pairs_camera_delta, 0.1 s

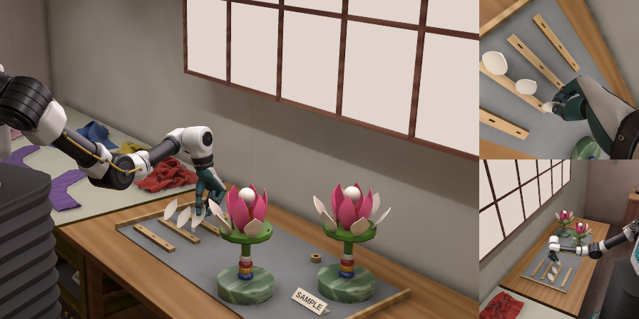R -114 157 2041, -27 95 -17, 67 31 67, 0, tips 15 40 125, 24 53 125, 6 53 125, -10 41 61, -22 40 55. Base. Camera 915, 1 -94 -33

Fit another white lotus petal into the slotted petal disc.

position x=+0 y=+0 z=-1 thumb thumb_x=+0 thumb_y=+6 thumb_z=-2 index index_x=-1 index_y=-2 index_z=-1 middle middle_x=+0 middle_y=-3 middle_z=-1 ring ring_x=+0 ring_y=+0 ring_z=+0 little little_x=+0 little_y=+0 little_z=+0 | base forward=+0 left=+0 turn_left=+0.0
